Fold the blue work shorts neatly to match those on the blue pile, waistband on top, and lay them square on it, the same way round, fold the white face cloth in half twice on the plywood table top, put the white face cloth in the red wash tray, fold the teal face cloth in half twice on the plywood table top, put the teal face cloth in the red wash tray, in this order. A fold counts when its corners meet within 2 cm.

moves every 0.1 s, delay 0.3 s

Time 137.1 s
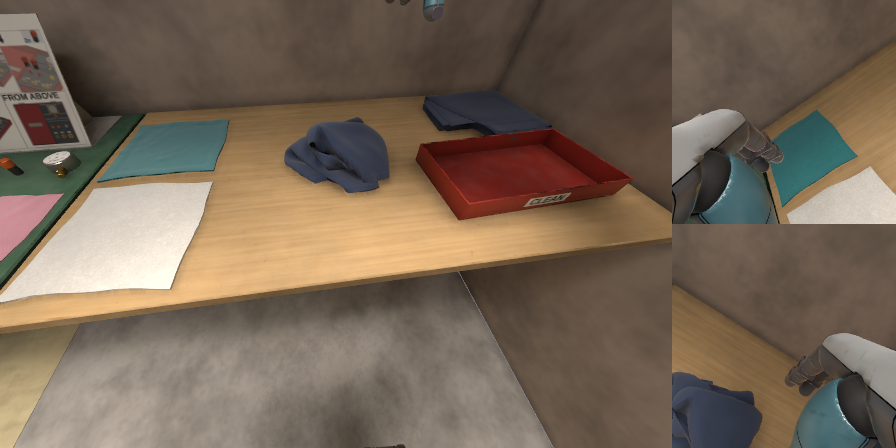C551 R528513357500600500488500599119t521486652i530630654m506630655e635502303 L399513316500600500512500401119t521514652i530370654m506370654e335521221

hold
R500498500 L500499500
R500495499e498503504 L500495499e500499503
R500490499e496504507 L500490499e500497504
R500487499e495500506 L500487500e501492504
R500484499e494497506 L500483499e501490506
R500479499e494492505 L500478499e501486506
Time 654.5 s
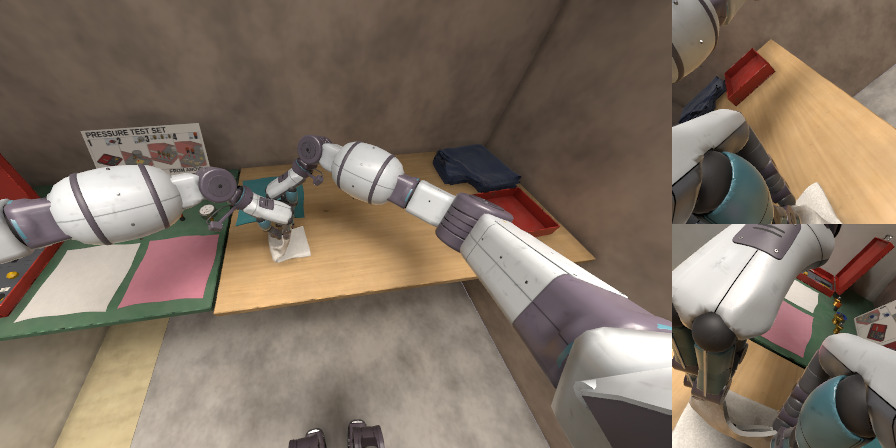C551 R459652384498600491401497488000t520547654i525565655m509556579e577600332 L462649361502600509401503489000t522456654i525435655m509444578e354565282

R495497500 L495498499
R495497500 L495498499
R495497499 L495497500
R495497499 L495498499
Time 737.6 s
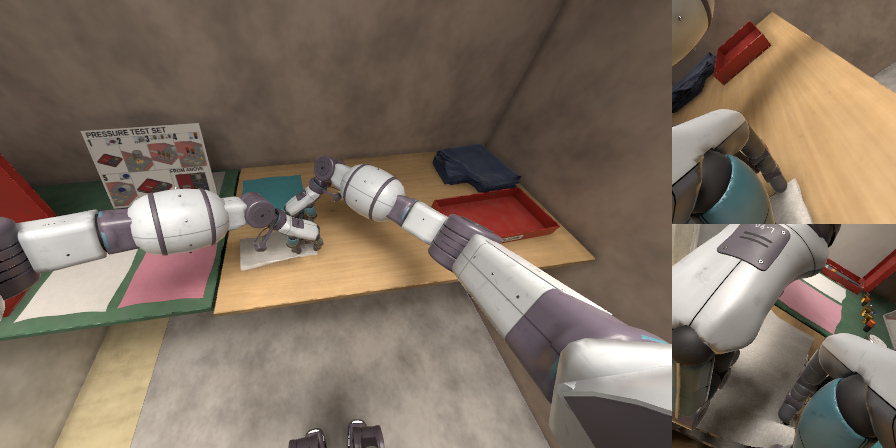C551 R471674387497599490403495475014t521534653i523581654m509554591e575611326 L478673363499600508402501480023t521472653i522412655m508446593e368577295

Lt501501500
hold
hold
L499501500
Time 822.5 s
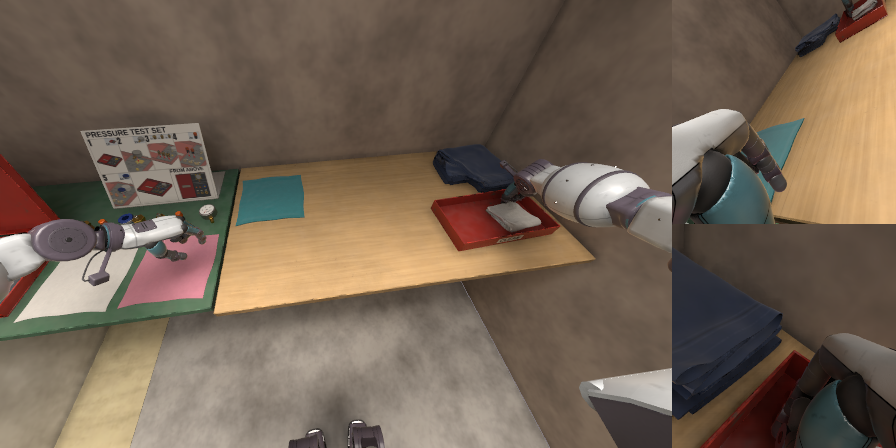C551 R680673421492599515589500545000t530555600i526560654m508554593e652573295 L398644345508597521432521430025t521473653i522410655m509446593e332552221

R501500497
R501500497
R501500497
hold
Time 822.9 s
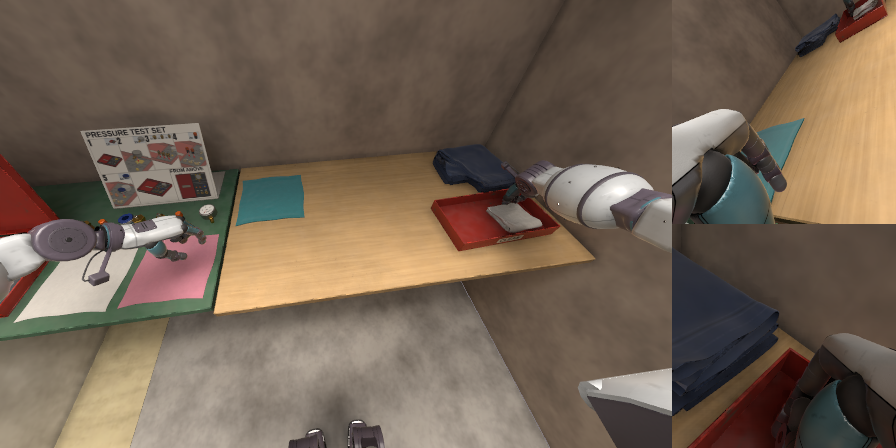C551 R680673420492599515589500545000t530555600i526560654m508554593e653573294 L398644345508597521432521430025t521473653i522410655m509446593e332552221

hold
hold
hold
R502500499
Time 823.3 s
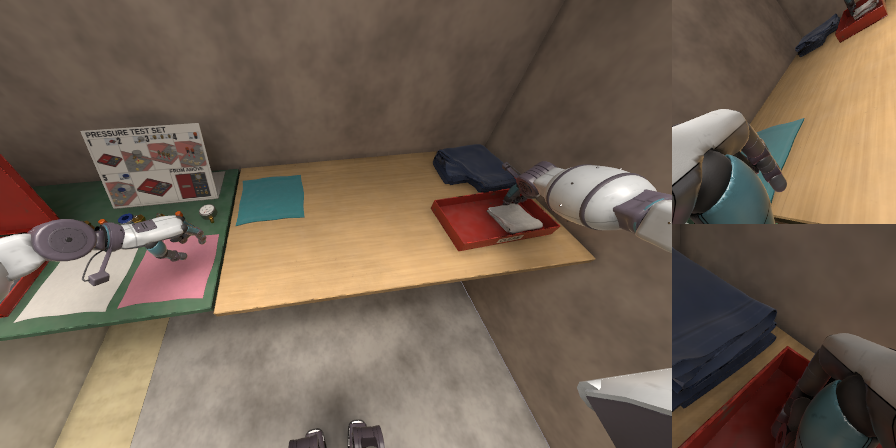C551 R680673419492599515589500545000t530555600i526560654m508554593e654573293 L398644345508597521432521430025t521473653i522410655m509446593e332552221

R503500499
R504500499
R503500499
R503500499
R503500499
R503500498
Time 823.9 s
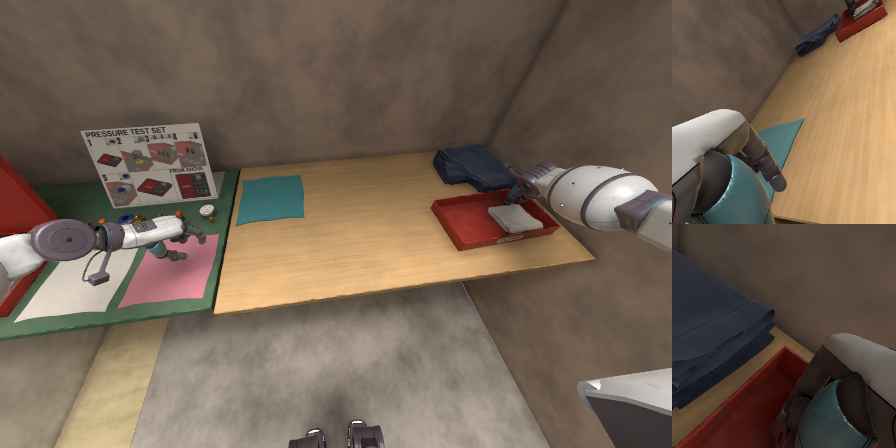C551 R681674418492599515589500545000t530555600i526560654m508554593e654573293 L398644345508597521432521430025t521473653i522410655m509446593e332552221

R503500498501500500500
R503500499
R503500499
R503500498
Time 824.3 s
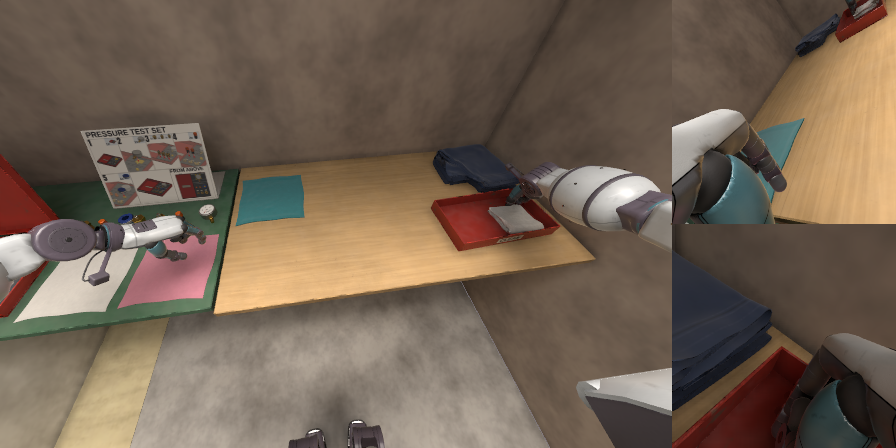C551 R683674418492599515589500545000t530555600i526559654m508554593e654573292 L398644345508597521432521430025t521473653i522410655m509446593e332552221

R503500498
R503500498
R503500498
R503500498e501496500
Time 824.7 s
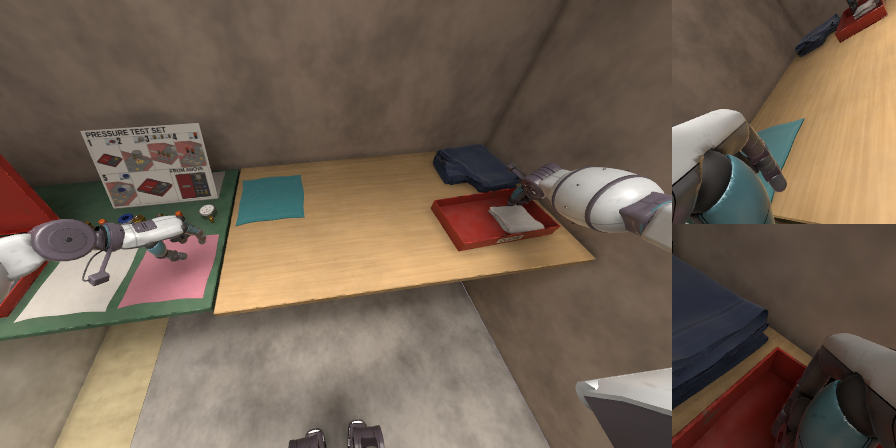C551 R684673417492598516589500545000t530555600i526559654m508554593e655573291 L398644345508597521432521430025t521473653i522410655m509446593e332552221

R502500498
R502499498
R502501497
R503500497
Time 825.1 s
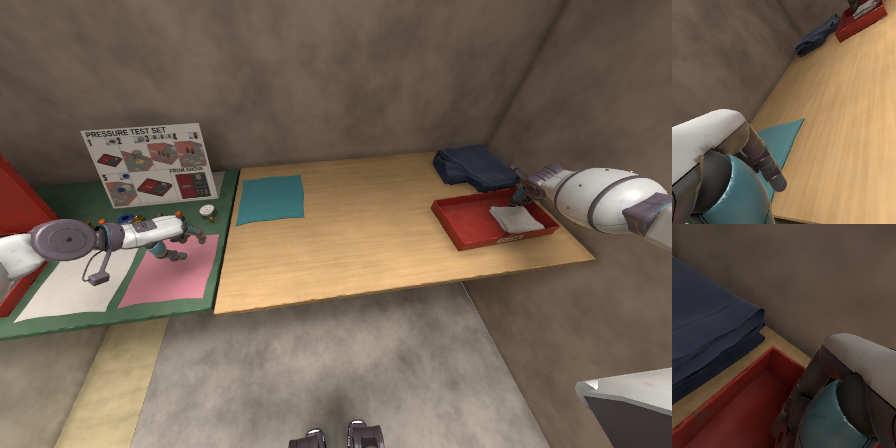C551 R685674416492598516589500545000t530555600i526559654m508554593e655572291 L398644345508597521432521430025t521473653i522410655m509446593e332552221

R503500498
R502500499
hold
hold
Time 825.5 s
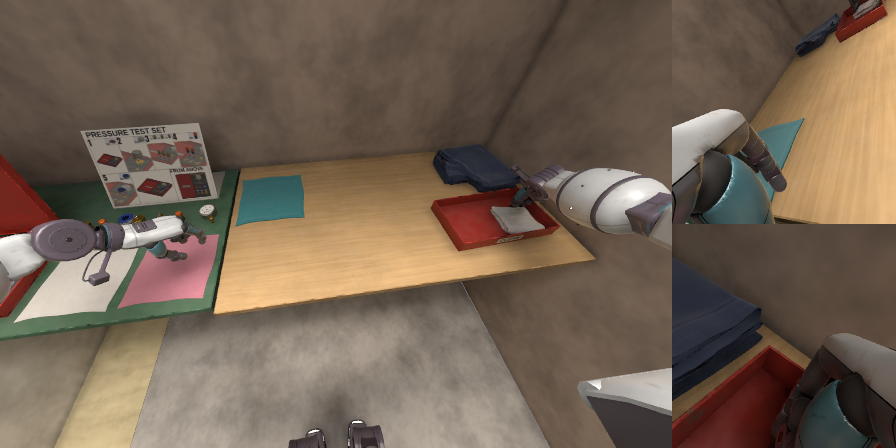C551 R686674415492598516589500545000t530555600i526560654m508554593e656571290 L398644345508597521432521430025t521473653i522410655m509446593e332552221

R499499502
R499498505
R499497508
R498496509
R498496506499498499500
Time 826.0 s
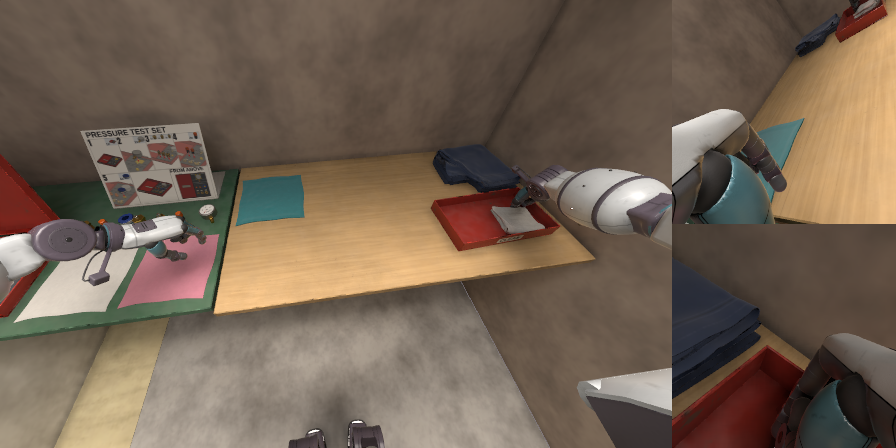C551 R687673415492598516589500545000t530555600i526560654m508554593e656571290 L398644345508597521432521430025t521473653i522410655m509446593e332552221

R499496503499496499500
R501496501499495499500
R501495501499495499500
R500495501499495499500
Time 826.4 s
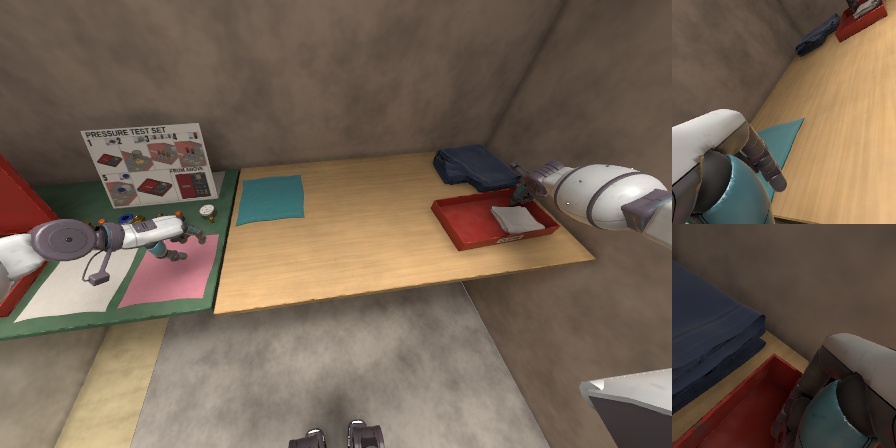C551 R686672418492599515589500546000t530555600i526560654m508554593e654572292 L398644345508597521432521430025t521473653i522410655m509446593e332552221

R500496501499495499500
R500496501498495499500
R501496501498495500500
R501496501499495500500
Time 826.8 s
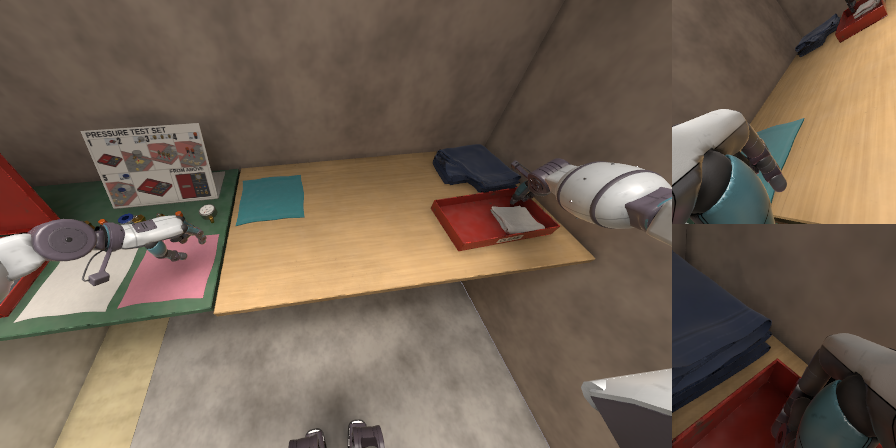C551 R686670419493599513585499552000t530555600i526560654m508554593e655571292 L398644345508597521432521430025t521473653i522410655m509446593e332552222

R501496500499495499500
R500496501499495499500
R501496501499495499500
R501497500499495499500
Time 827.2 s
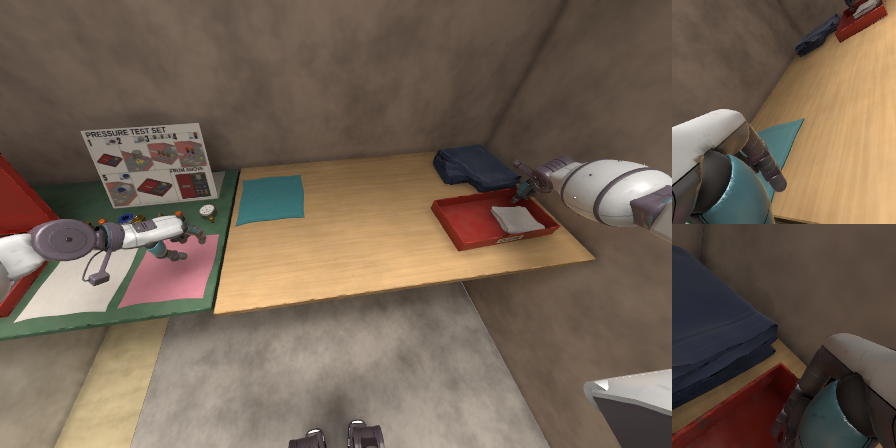C551 R687669419493599510581500558000t530555600i526560654m508554593e655570292 L398644345508597521432521430025t521473653i522410655m509446593e332552221

R501497500499495499500
R501497500499495500500
R501497500499495500500
R501497500499495499500
